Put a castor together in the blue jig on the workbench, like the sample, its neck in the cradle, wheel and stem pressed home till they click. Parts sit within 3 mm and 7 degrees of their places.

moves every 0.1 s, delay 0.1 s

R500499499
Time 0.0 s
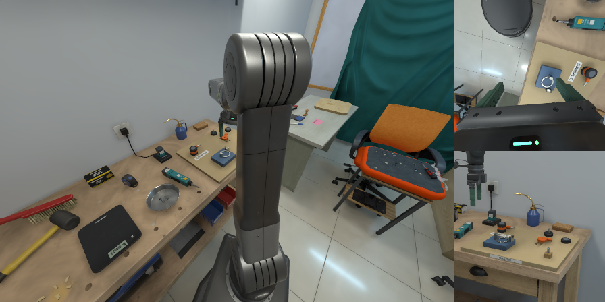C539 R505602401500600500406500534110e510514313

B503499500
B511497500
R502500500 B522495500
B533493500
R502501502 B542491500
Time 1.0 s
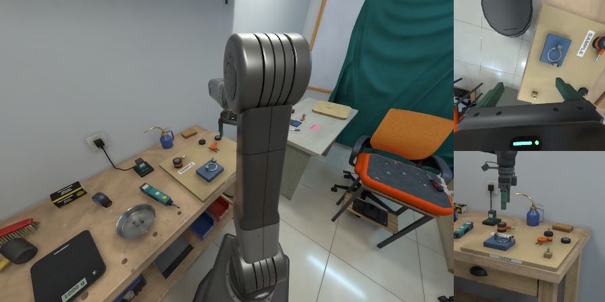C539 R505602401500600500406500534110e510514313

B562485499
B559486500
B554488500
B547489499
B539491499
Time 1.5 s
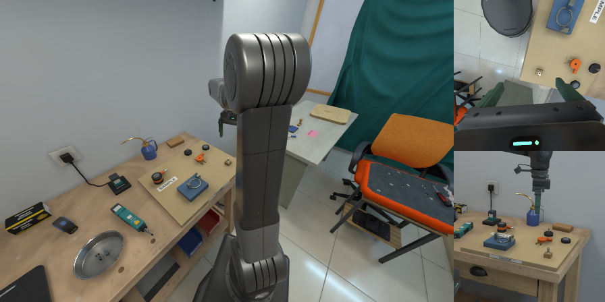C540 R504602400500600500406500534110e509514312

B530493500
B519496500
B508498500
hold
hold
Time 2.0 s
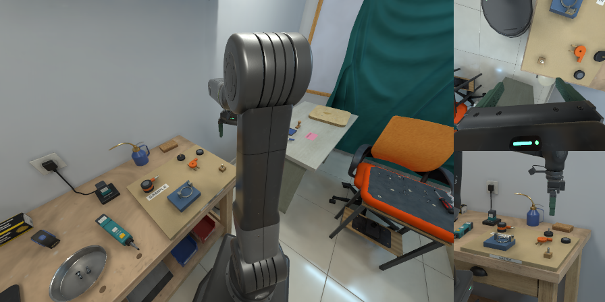C539 R504602400500600500406500534110e509514312

hold
hold
hold
hold
R493501501500501500460
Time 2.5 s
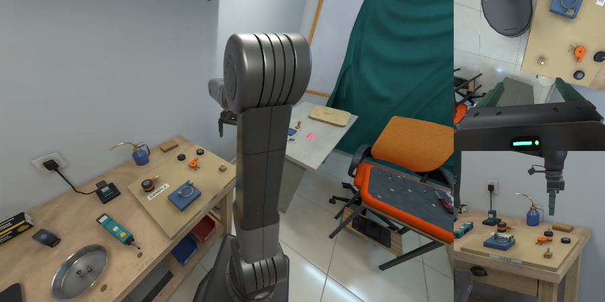C539 R505602401500600500406500534110e509514313

R483504505500502500460
R470507510500504500460
R459510514500506500500
R452514516500506500460
R450516516501507501479
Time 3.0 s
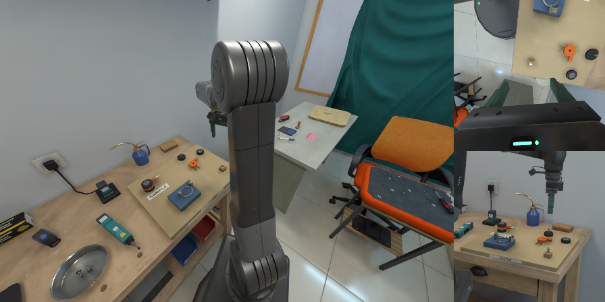C539 R486607407501600499409501542069e502517322

R450517516501507501500
R450517516500506501500
R451520517500506501500
R452522516501506500500
R453523515501506500500
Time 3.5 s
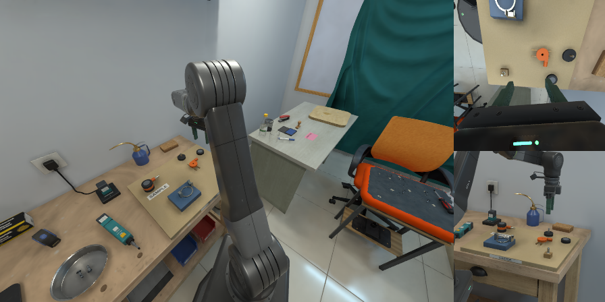C539 R459618416501600500415501553066e487526335

R453524515500506501500
R455527515500506501500
R456529515501506501500
R459530513501505501500
R464529511500504500500
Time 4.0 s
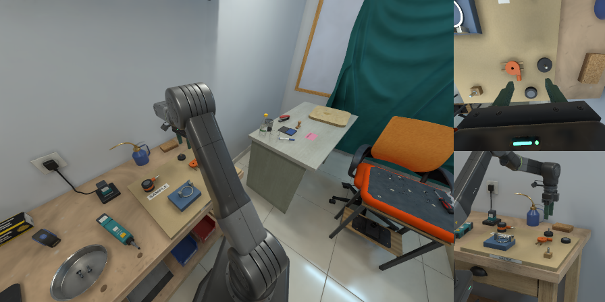C540 R434634425500600500421500562066e471542347

R474522508500503500500
R484514505
R493505501
R499501500501500501500
R501499499
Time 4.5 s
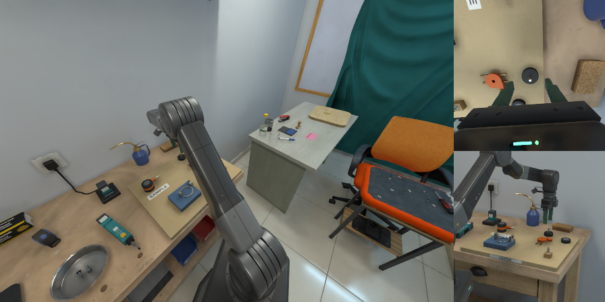C540 R425641428500600500423500564066e465549351

hold
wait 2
R501498499
R501497498
R501498498
hold
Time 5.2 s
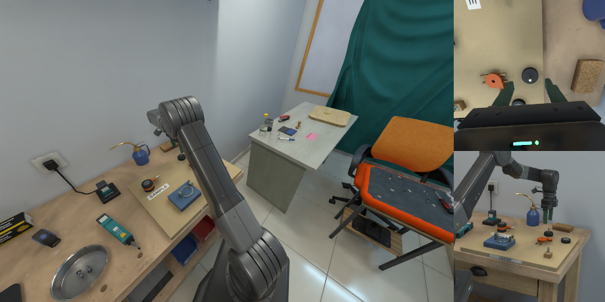C540 R425640428500600500423500564066e465549350

hold
R502508501
R503518502
R503528503
R503533502
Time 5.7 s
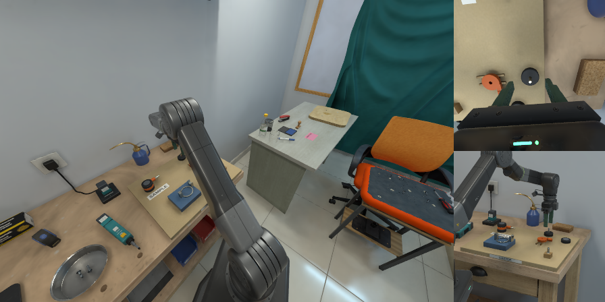C539 R426648429500600500423500564066e464552353

R502528501
R501516500
R500506499
R500501498
hold
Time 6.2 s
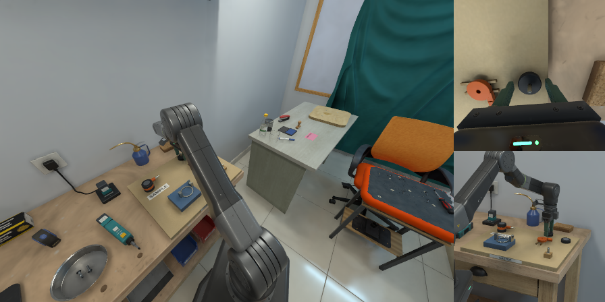C540 R426657429500600500423500564066e463556355

hold
R501498499500500500469
hold
hold
hold
hold
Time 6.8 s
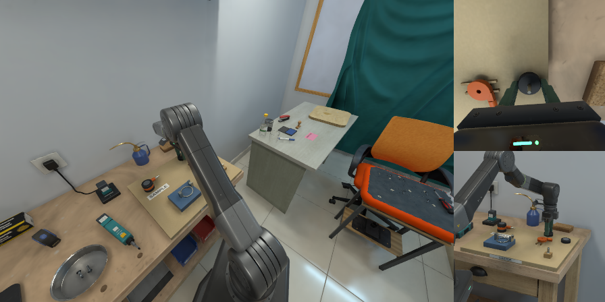C540 R426657429500600500423500564048e463556355

hold
R501498498
R501491497
R502482494
R505469486
R508461477
R512461466
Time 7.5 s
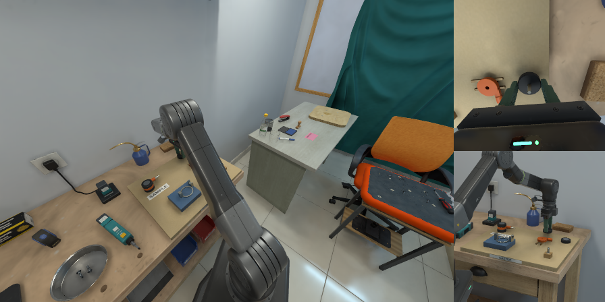C540 R428647425500600500423500564048e467546348

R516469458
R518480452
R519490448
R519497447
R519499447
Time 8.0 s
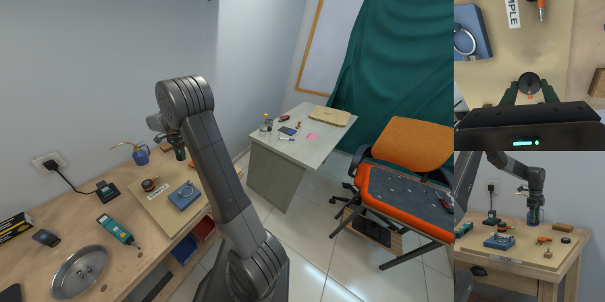C539 R437636401500600501423499564048e477527329

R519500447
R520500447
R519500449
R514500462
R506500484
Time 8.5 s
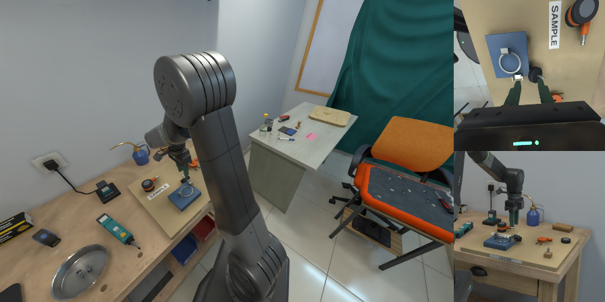C539 R447636373500600501423499564035e487518313

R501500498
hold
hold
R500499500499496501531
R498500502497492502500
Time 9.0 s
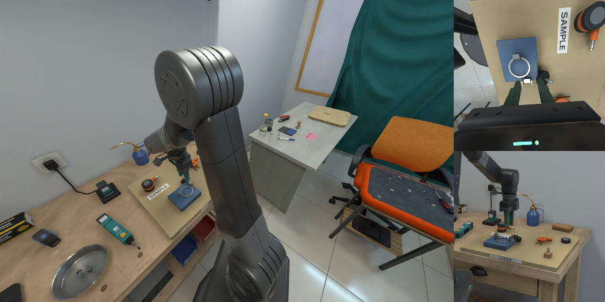C539 R447636371500600500423500564035e487517312

R495501505494485504500
R493501507491478505500
R493501508490475505500
R493501508489474504500
R493502508488473503500
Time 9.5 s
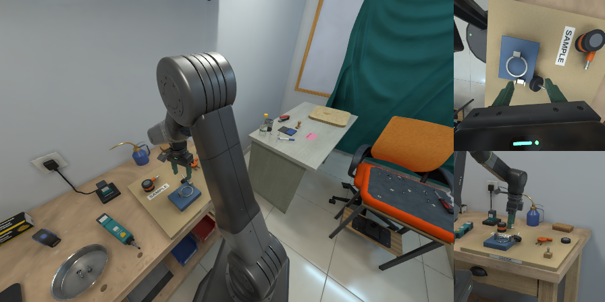C539 R444637374495599484405500532066e483522322

R494503508487472502500
R495503508487473501500
R495504509488473500500
R495505509488473498500
R496506508488473496500
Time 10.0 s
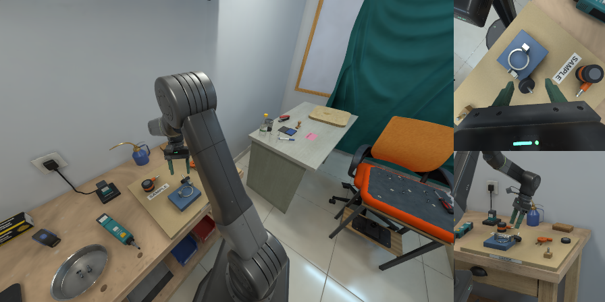C539 R440639379508592461402500480066e472534336

R497507509488474495500
R498509510488474494500
R498511510489475493500
R498511508491477493500
R499509506494484494500
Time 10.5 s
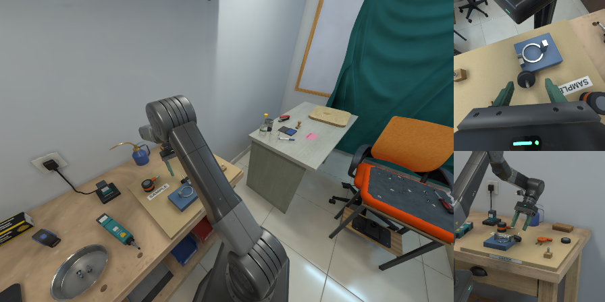C540 R438644385540579453424500435066e457551345

R499506503496491496500
R500502501498495498500
R501501500
hold
R501500500500500500500
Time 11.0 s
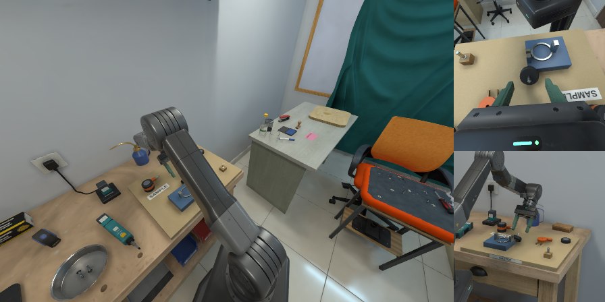C539 R438646386550574455433500426066e453556347

hold
R501499499
R501499498
R504503496
R507508494
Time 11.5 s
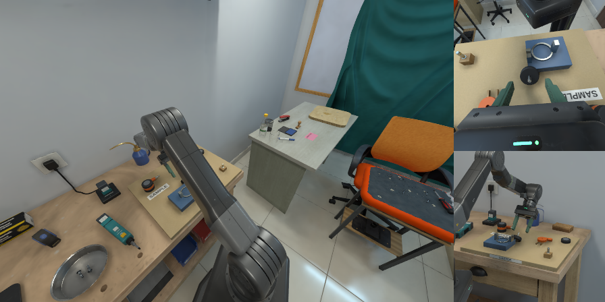C539 R438646386550574455433500425066e453556347

R510512491
R511514489500500499500
R510511490
R507508494
R504503497
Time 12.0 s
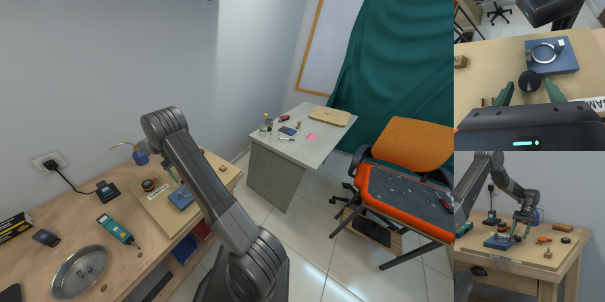C539 R443653382551573455433500425066e454555346

hold
hold
R500500499499500500469
hold
hold
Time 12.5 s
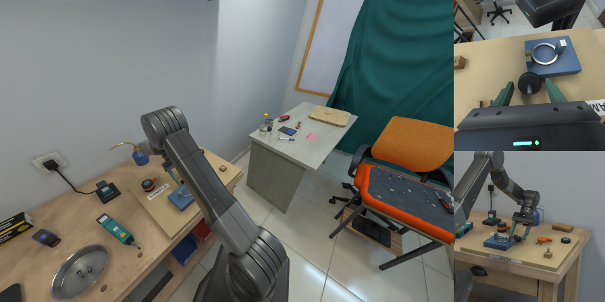C539 R443654382551573454433500425066e454555346

hold
R501499499
hold
R500495499502502501500
R500488499504504504500
R499479498507508507500
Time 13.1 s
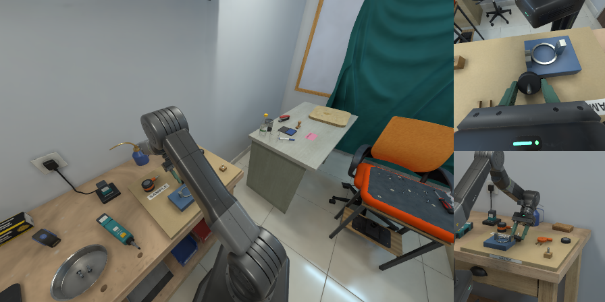C540 R443653381549575455432500427048e456552345

R498470497511514510500
R498468494513519511500
R500475491513524509500
R502483489512526507500
R503489488512527506500
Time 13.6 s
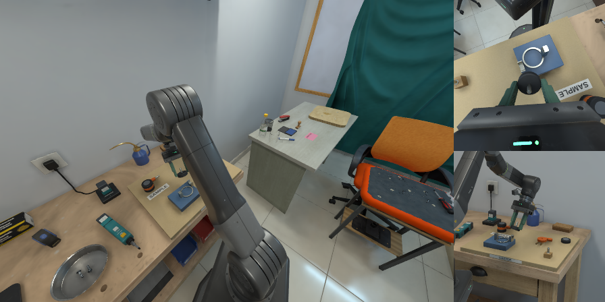C539 R442639379521590461411501454048e471533334

R504493487512528504500
R505495487511528502500
R506497487511528501500
R507499487511528500500
R508500487510528499500
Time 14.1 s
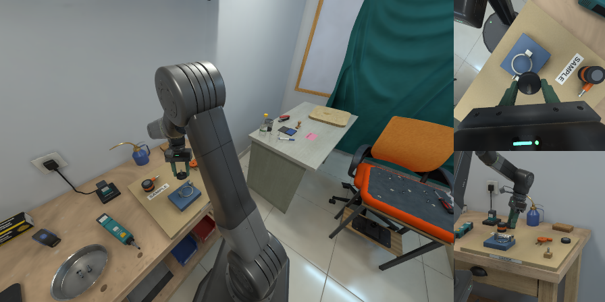C539 R444636372499597478400500506048e483521320

R509501487510528498500
R509501487509528497500
R509500487508527496500
R508500490507522496500
R506500493505515497500
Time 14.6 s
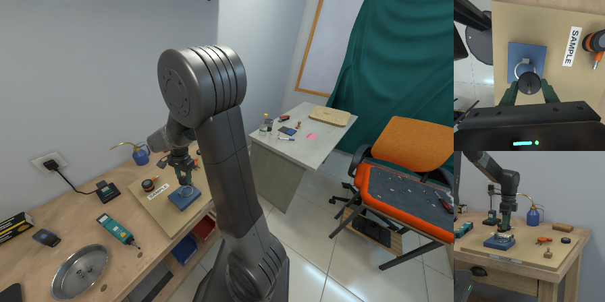C539 R449637365498600497417500555048e489516310

R504500496502508498500
R502500498501503499500
hold
hold
hold
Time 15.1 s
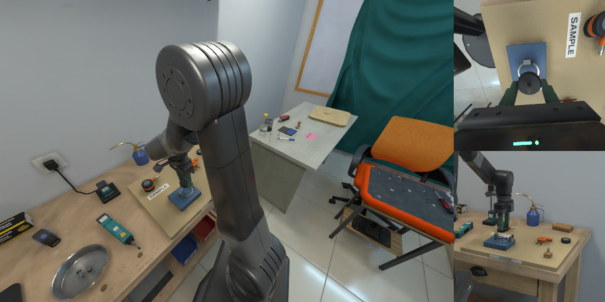C539 R450637364500600500423500564048e490516308

hold
hold
R501500501
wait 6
R501504498
R500510496
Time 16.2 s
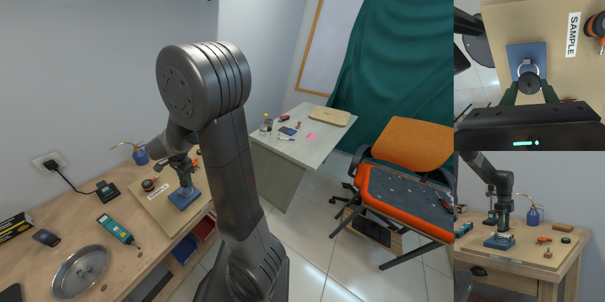C539 R450638364500600500423500564048e489516309

R499519496
R500524497
R501522498
R501516499
R501511499
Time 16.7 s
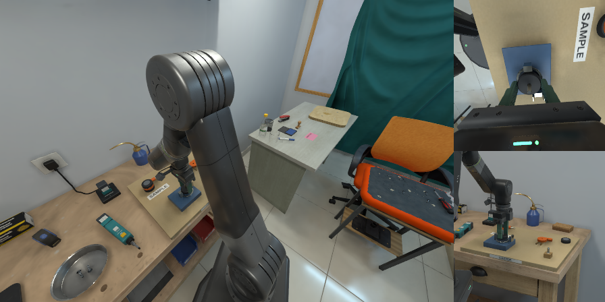C539 R449649363500600500423500564048e483519314

R501507499
R501505499
R501504500499500500500
hold
hold
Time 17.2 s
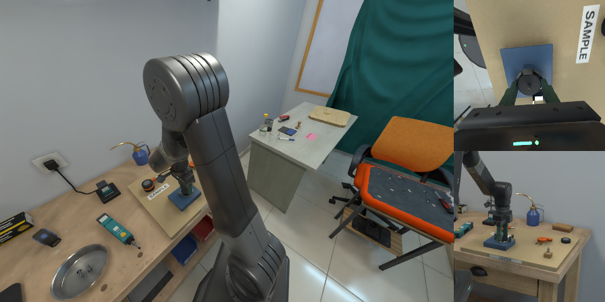C539 R449650363500600500423500564048e482520315

R501500500
R501497500
R502494500
R502492499
hold
R500498500
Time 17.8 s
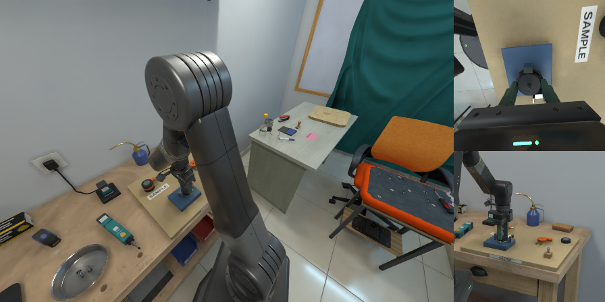C539 R449648363500600500423500564048e483519313

hold
hold
hold
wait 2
R501500499497500502500
R501502499495500505500
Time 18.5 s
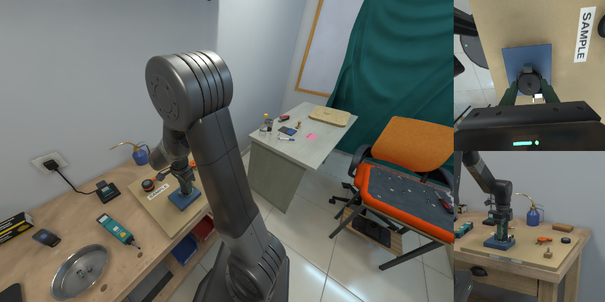C539 R449648363499600498423500564048e484519314

R500504500494500506500
R500506500495500505500
R501505500497500502500
R501504500
hold
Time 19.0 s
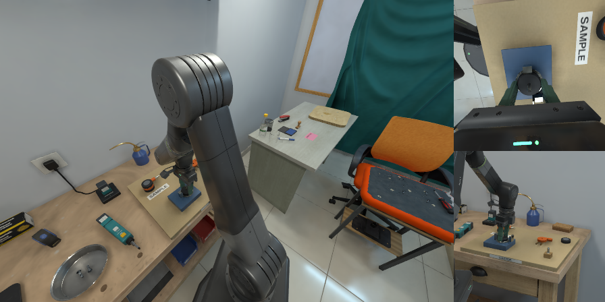C539 R449651363493599491423500564048e483520317

R501500499
hold
hold
R501500500500500500518
hold
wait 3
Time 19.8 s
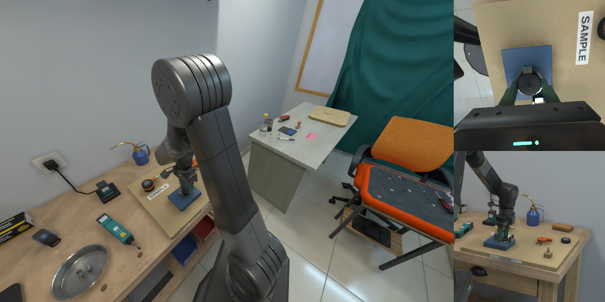C539 R449651363493599491423500564066e483520318

hold
R501498499
R501490499
R501481501
R500471512501500499500
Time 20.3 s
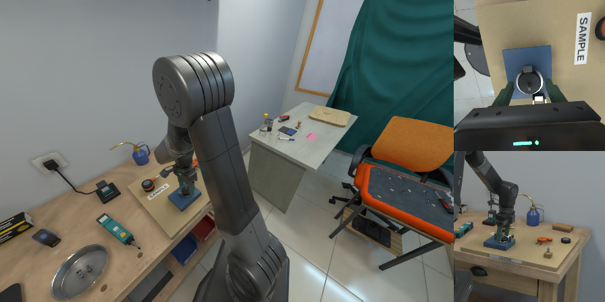C539 R449647363493599491423500564066e485519315

R500467525502500499500
R500480542503500498500
R499497555504500497500
R498507561504500496500
R499508561504500497500
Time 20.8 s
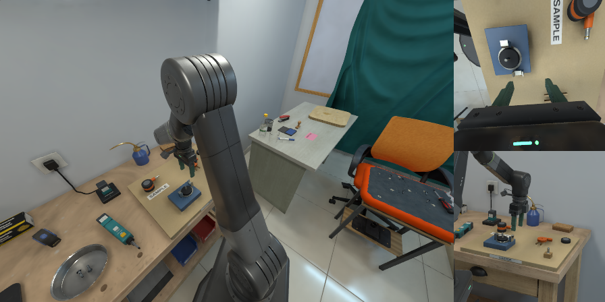C539 R448639387497600497423500564066e483523325

R499510558503500498500
R499511553502500499500
R499510539502500499500
R500507524
R500503510
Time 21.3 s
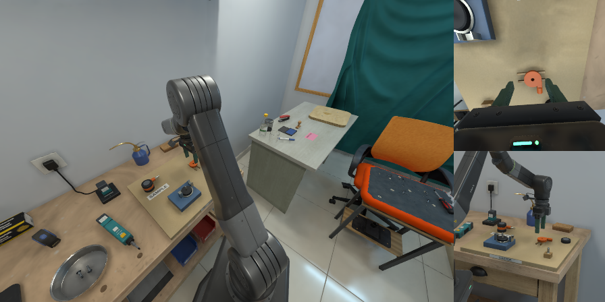C540 R447645412500600500423500564066e477534341

hold
hold
hold
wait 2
R500499498
hold
